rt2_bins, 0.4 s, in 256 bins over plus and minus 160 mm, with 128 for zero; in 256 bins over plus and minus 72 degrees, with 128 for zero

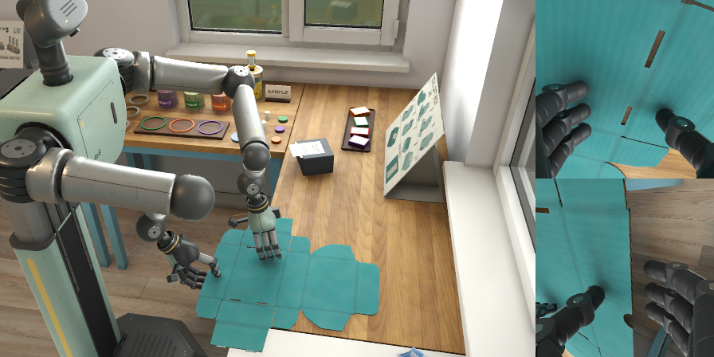R 363 -34 805, 54 12 -83, -84 -1 -55, 37, tips 0 -28 145, 23 26 147, 0 26 147, -23 26 147. L 521 93 822, 21 -1 -98, -19 98 -6, 61, tips 0 39 144, 23 -41 146, 0 -40 146, -23 -40 146. Base. Camera 742 -1016 1913, -16 79 -60, 98 17 -3

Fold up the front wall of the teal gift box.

0 147 128 149 124 146 126 180 128 128 128 128 128 128 128 128 128 128 128 128 128 128 128 128 128 128 126 128 128 128 128 127 129 128 128 128 128 128 128 128 128 128
